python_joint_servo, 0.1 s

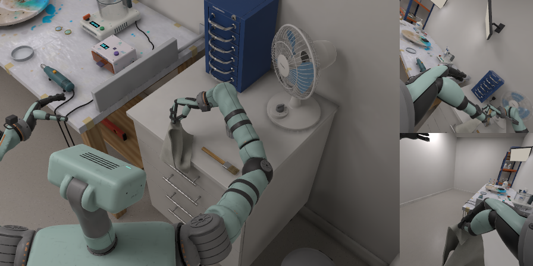R joints 62 46 -31 68 141 -89 10, 562 -139 1068, -38 54 -75, 66 73 19, 0, tips 10 38 102, 17 32 101, 1 46 107. L joints 41 88 -8 137 -127 42 -58, 437 157 1283, 27 -95 -14, -96 -28 6, 81, tips 13 10 103, 18 -89 104, 3 -89 105. Torso joints 271. Camera -410 -234 2151, 64 0 -76, -3 -100 -3
right.servo_j([1.090, 0.797, -0.542, 1.190, 2.457, -1.546, 0.183])
right.gripper.move(0.000)
right.move_thumb(0.010, 0.038, 0.102)
right.move_index(0.017, 0.032, 0.101)
right.move_middle(0.001, 0.046, 0.107)
left.servo_j([0.724, 1.538, -0.133, 2.383, -2.224, 0.726, -1.004])
left.gripper.move(0.081)
left.move_thumb(0.013, 0.010, 0.103)
left.move_index(0.018, -0.089, 0.104)
left.move_middle(0.003, -0.089, 0.105)
torso.move(0.271)

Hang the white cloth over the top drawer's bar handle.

right.servo_j([1.059, 0.789, -0.540, 1.201, 2.440, -1.529, 0.160])
right.move_thumb(0.018, 0.067, 0.084)
right.move_index(0.014, 0.016, 0.091)
right.move_middle(0.005, 0.031, 0.098)
